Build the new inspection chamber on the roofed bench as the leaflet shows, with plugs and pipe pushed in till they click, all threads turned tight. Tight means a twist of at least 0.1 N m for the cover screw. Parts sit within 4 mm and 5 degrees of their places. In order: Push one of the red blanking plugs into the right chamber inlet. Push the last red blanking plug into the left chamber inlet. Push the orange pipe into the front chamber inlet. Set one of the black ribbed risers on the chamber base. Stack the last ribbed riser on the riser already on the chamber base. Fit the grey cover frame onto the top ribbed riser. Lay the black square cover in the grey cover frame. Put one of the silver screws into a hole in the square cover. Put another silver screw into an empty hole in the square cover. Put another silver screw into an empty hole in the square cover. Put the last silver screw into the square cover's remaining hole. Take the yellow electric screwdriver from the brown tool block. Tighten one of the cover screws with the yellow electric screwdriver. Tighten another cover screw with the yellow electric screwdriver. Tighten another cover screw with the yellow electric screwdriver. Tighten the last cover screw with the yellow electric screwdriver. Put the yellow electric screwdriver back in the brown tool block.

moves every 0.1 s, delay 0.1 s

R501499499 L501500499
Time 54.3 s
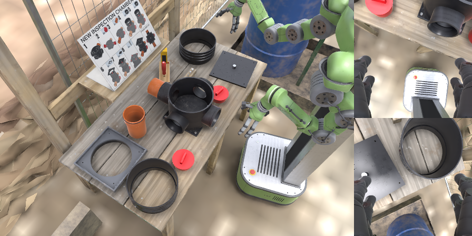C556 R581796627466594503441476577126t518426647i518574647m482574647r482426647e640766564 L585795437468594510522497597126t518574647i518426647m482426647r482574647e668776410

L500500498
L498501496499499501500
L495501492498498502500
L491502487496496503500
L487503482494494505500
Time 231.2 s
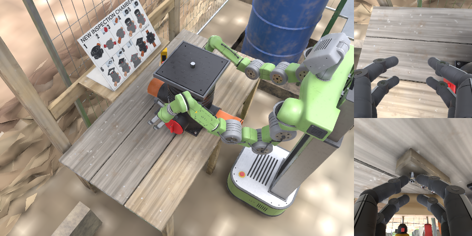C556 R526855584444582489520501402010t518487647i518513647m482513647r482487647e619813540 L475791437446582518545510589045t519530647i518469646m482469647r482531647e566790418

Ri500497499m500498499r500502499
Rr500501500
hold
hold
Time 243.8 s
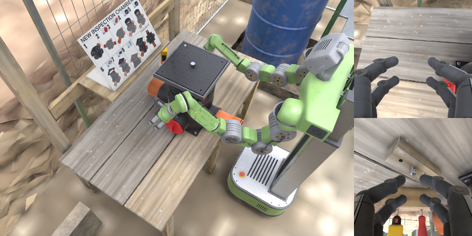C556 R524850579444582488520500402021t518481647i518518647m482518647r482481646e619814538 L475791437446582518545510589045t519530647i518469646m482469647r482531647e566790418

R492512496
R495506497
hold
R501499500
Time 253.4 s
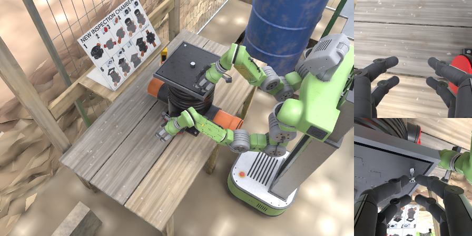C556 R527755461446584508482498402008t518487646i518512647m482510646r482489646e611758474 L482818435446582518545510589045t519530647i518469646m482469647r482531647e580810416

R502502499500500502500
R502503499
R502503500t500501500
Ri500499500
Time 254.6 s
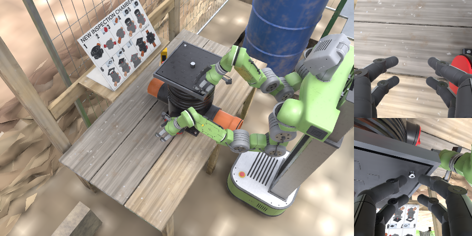C556 R526756461445583508482497402016t518484647i518516647m482515646r482485647e611761473 L482818435446582518545510589045t519530647i518469646m482469647r482531647e580810416

R504490500
R507487500
R511487499r500499500
R512488499
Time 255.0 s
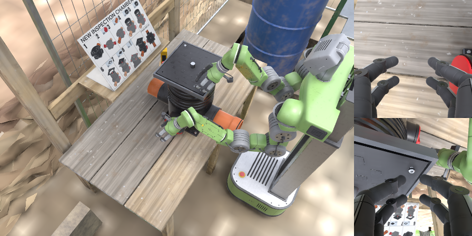C556 R528752461445583508482497402020t518482647i518518647m482518646r482482647e611758473 L482818435446582518545510589045t519530647i518469646m482469647r482531647e580810416

R510492499
R506496500
hold
hold
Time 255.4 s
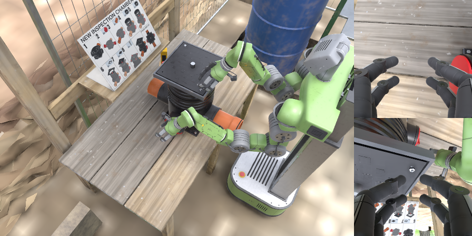C556 R531750460445583508482497402020t518482647i518519647m482518646r482482647e613756473 L482818435446582518545510589045t519530647i518469646m482469647r482531647e580810416

hold
R501497511
R501496523500499501500
R500496536500498501500
R499495545501498500500
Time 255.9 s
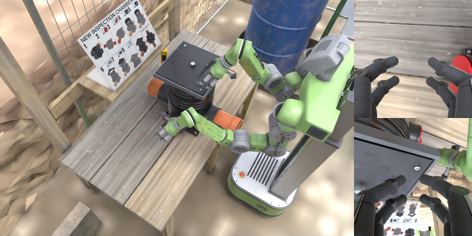C556 R531749464444583508482497402021t518482647i518519647m482519646r482482647e613756475 L482818435446582518545510589045t519530647i518469646m482469647r482531647e580810416

R499494552501497500500
R499493556500497500500
R499493557500497500500
R499493557500497500500
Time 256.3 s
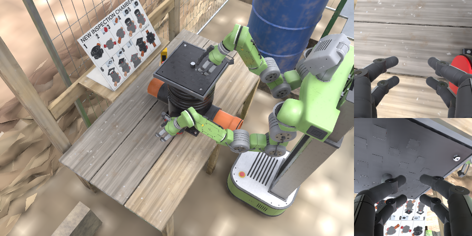C556 R530747485444583506486498401021t518482647i518519647m482519646r482482647e613755487 L482818436446582518545510589045t519530647i518469646m482469647r482531647e580810416

R498494556501497500500
R498493556501497501500
R499493556500497501500e494495534
R499493557e494494535 Le498502500
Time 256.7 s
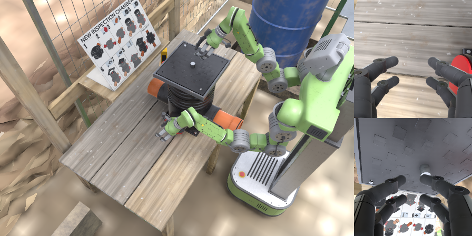C556 R528745508444583504491498400021t518482647i518519647m482519646r482482647e612753501 L482818436446582518545510589045t519530647i518469646m482469647r482531647e580810416

R499493558501498500500e494492534 Le498503500
R499495557501497500500
R499497556501497501500
R499503556500497501500 L502499500
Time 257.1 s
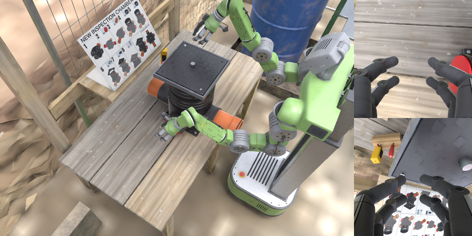C556 R527742532444583501495498400021t518482647i518519647m482519646r482482647e610749515 L482818436446582519545510589045t519530647i518469646m482469647r482531647e579810416

R499510554500496501500
R500519552501496501500
R500531545501496501500
R501540538501497501500
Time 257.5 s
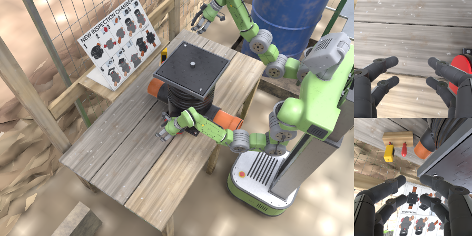C556 R526747555444583498501499400021t518482647i518519647m482519646r482482647e610749529 L482818436446582518545510589045t519530647i518469646m482469647r482531647e580810416

R501547528501497501500
R502551520500497501500
R502554512500496500500
R502556507500497500500e502548505 Le499499501
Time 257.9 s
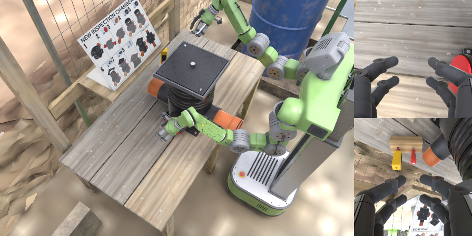C556 R526765567443582496506499400021t518482647i518519647m482519646r482482647e611763537 L482818436446582518545510589045t519530647i518469646m482469647r482531647e580810416

R502556504501497500500
R502557504501497500500
R503554505500497500500
R503556505500497500500
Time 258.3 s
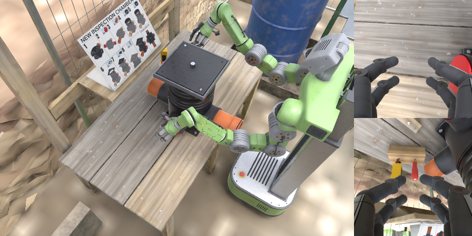C556 R526789570443582494511500401021t518482647i518519647m482519646r482482647e613783537 L482818436446582518545510589045t519530647i518469646m482469647r482531647e580810416

R503556505500497500500
R502556504500497500500
R502555504500497501500
R502556504501497501500
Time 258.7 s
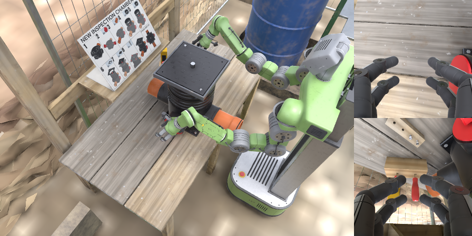C556 R527813572444582491515500401021t518482647i518519647m482519646r482482647e616798537 L482818436446582518545510589045t519530647i518469646m482469647r482531647e580810416

R501555504501497500500
R499551503500498500500
R495545501500499500500
R491537499
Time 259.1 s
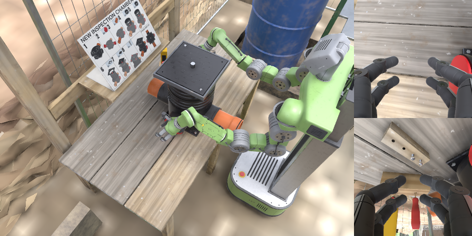C556 R527836574444582489520500402021t518482647i518519647m482519646r482482647e620809536 L482818436446582518545510589045t519530647i518469646m482469647r482531647e580810416

R489526497
R491517497500500501500
R495508498
L501499500
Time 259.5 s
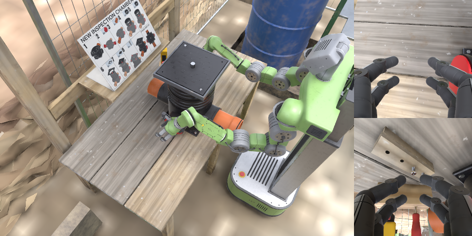C556 R523848573444582489520500402021t518482647i518519647m482519646r482482647e619812535 L482818436446582518545510589045t519530647i518469646m482469647r482531647e580810416

hold
hold
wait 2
R500499499
hold
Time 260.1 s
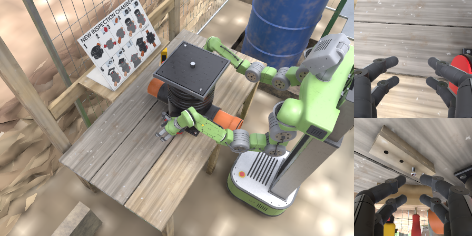C556 R522849573444582489520500402021t518482647i518519647m482519646r482482647e618812535 L482818436446582518545510589045t519530647i518469646m482469647r482531647e580810416

hold
hold
R497505498
R492511496
R490514495
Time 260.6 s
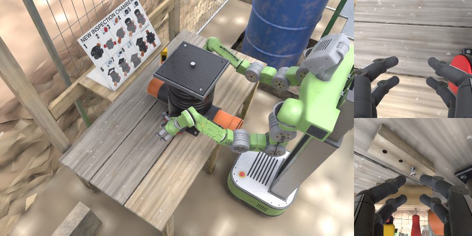C556 R521850572444582489520500402021t518482647i518519647m482519646r482482647e618812535 L482818436446582518545510589045t519530647i518469646m482469647r482531647e580810416

R491512497
R496508498
hold
hold
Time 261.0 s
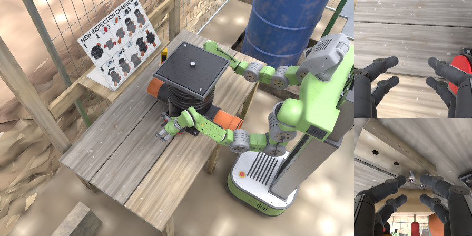C556 R517855571444582489520500402021t518482647i518519647m482519646r482482647e616811534 L482818436446582518545510589045t519530647i518469646m482469647r482531647e580810416

hold
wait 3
Rt500505500i500494500m500496500r500505500
hold
Rt500505500i500494500m500496500r500505500
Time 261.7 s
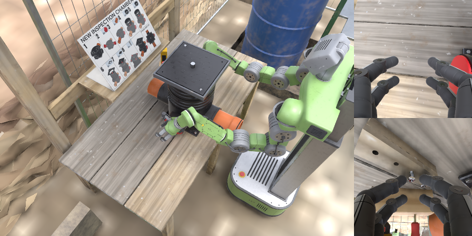C556 R518855571444582489520500402016t518485647i518516647m482517646r482483647e616812534 L482818436446582518545510589045t519530647i518469646m482469647r482531647e580810416

Rt500504500i500495500m500495500r500505500
hold
Rt500501500i500498499m500499500r500502500
Rr500500499
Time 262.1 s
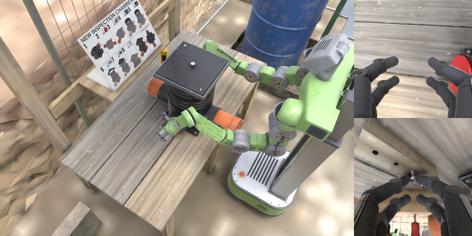C556 R518855571444582489520500402008t518488647i518512648m482512646r482489647e616812534 L482818436446582518545510589045t519530647i518469646m482469647r482531647e580810416

hold
hold
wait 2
Rt500501499
R501497500
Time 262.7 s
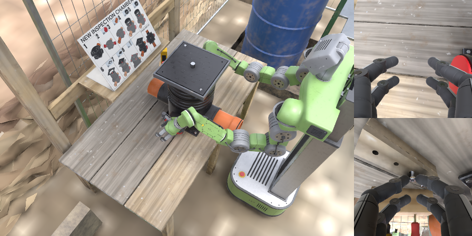C556 R518855571444582489520500402009t518488647i518512647m482513646r482489646e616812534 L482818436446582518545510589045t519530647i518469646m482469647r482531647e580810416

R501492500
R501487500
R502487499
R501490499
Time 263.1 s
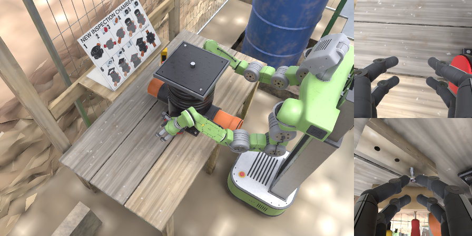C556 R518852571444582489520500402009t518488647i518512647m482513646r482489646e616811534 L482818436446582518545510589045t519530647i518469646m482469647r482531647e580810416

hold
R501498500
hold
hold
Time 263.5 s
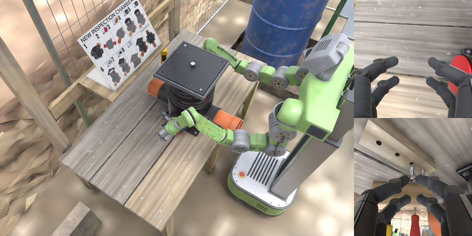C556 R518850571444582489520500402009t518488647i518512647m482513646r482489646e616810534 L482818436446582518545510589045t519530647i518469646m482469647r482531647e580810416

R501498500e499497500 L501498500e499499500
R501495499e498494501 L501495500e498496500
R501490499e498490501 L501490500e499491500
R501485499e498486501 L501485500e498486500
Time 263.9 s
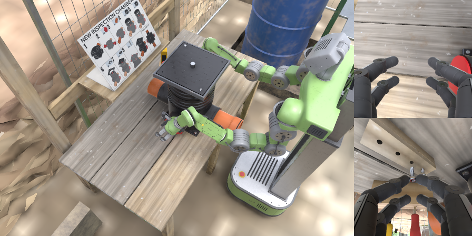C556 R518849571444582489520500402009t518488647i518512647m482513646r482489646e616809534 L482817436446582518545510589045t519530647i518469646m482469647r482531647e579810416

R501480500e498483501 L501480500e498483500
R501478500e498482501 L501478500e497482501
R501481500e498483501 L501481500e498483500
R501484500e499483501 L501484500e499485500
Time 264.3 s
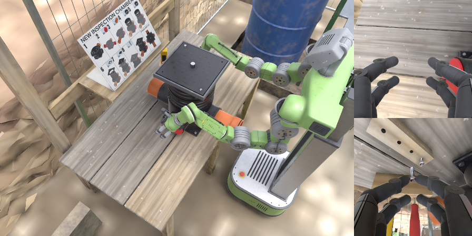C556 R518841571444582489520500402009t518488647i518512647m482513646r482489646e616803534 L482809436446582518545510589045t519530647i518469646m482469647r482531647e579803416

R501485500e499483501 L501485499e499485500
R502484500e499483501 L501483499e499484500
R502483499e499483501 L501483500e499484500
R501482499e499482501 L502482500e499483501
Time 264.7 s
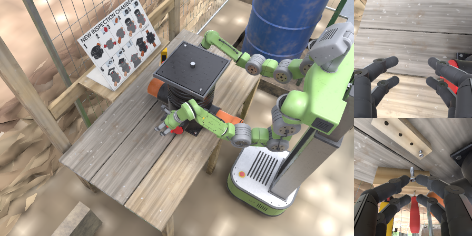C556 R518835571444582489520500402009t518488647i518512647m482513646r482489646e615797534 L482803436446582518545510589045t519530647i518469646m482469647r482531647e579796416

R501483500e498482501 L501483500e499484501
R501484500e498483501 L501484500e499484500
R501485500e499484501 L501485500e499485500
R501484499e499484501 L501484500e499485500
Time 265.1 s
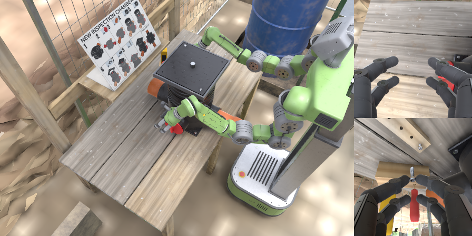C556 R518828571444582489520500402009t518488647i518512647m482513646r482489646e616790534 L482796436446582518545510589045t519530647i518469646m482469647r482531647e579790416

R501484499e499483501 L501484500e499485500
R501483500e499482500 L501483500e499484500
R501482500e498482501 L502482500e499483500
R502482500e499483501 L502482500e498483500
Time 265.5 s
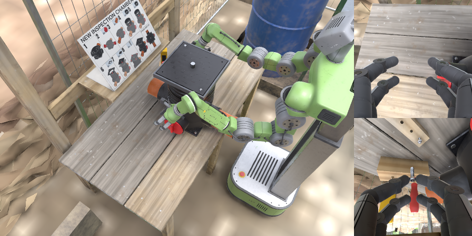C556 R517821571444582489520500402009t518488647i518512647m482513646r482489646e615783534 L482789436446582518545510589045t519530647i518469646m482469647r482531647e579783416

R502483499e499483501 L501483500e498484500
R501483500e499482500 L501483499e499483500
R501483500e498482501 L501483499e499484500
R501483500e498483501 L501484500e499484500
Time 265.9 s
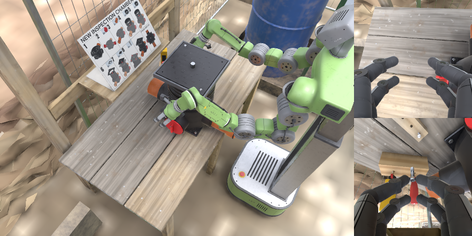C556 R517814571444582489520500402009t518488647i518512647m482513646r482489646e616777534 L482782436446582518545510589045t519530647i518469646m482469647r482531647e579776416

R502485499e499484501 L501484500e498485501
R501484499e499483501 L501484500e499485501
R501483500e499482500 L501482500e499483500
R501481500e498482501 L502482500e499482500
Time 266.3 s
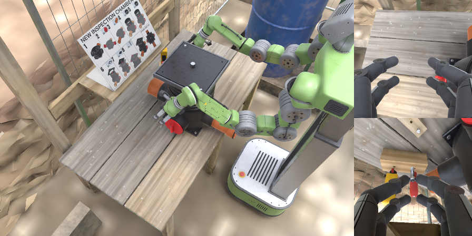C556 R518808571444582489520500402009t518488647i518512647m482513646r482489646e616770534 L482776436446582518545510589045t519530647i518469646m482469647r482531647e579770416

R502483500e498483501 L502483500e499484500
R502485499e499484501 L501485500e499486500
R501485500e498483501 L501485500e498485500
R501483500e498483501 L501484499e499484500
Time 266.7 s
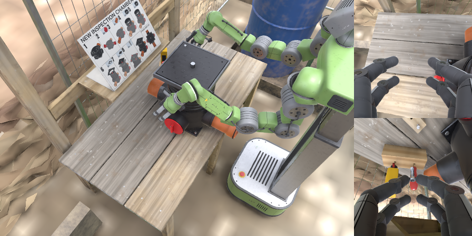C556 R518801571444582489520500402009t518488647i518512647m482513646r482489646e616764534 L482770436446582518545510589045t519530647i518469646m482469647r482531647e579763416

R501484500e498483501 L501484499e499485500
R502484499e499484501 L501484500e498485501
R502484499e498484501 L502483500e499485500
R501484500e499483500 L502484500e499485500
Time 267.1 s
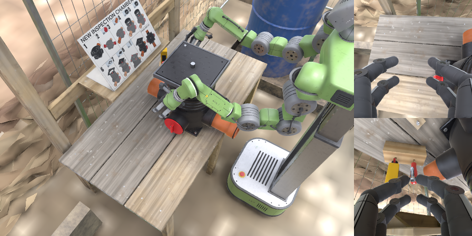C556 R518795571444582489520500402009t518488647i518512647m482513646r482489646e616757534 L482763436446582518545510589045t519530647i518469646m482469647r482531647e579757416

R501484500e499482500 L501484500e499484500
R501484500e499482500 L501485500e499484500
R501487499e499484500 L501487500e500486500
R501491499e499487500 L502491499e500490500
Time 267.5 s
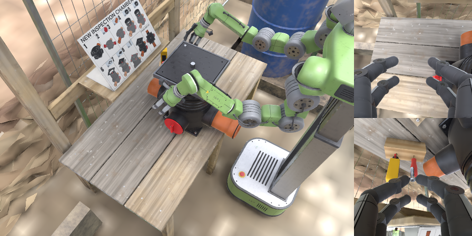C556 R518789571444582489520500402009t518488647i518512647m482513646r482489646e616751534 L482757436446582518545510589045t519530647i518469646m482469647r482531647e579750416

Re499494501
Re499498501 Le499499500
L501500500
R501498500e499497501 Le499499500
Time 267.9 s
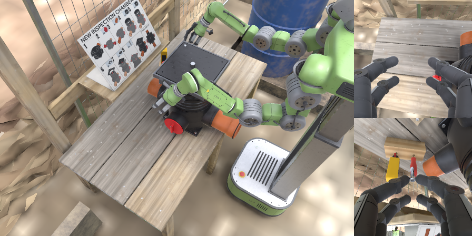C556 R517788571444582489520500402009t518488647i518512647m482513646r482489646e616748534 L482756436446582518545510589045t519530647i518469646m482469647r482531647e580748416

R502499500e499498500
Re499499501
hold
R503496499
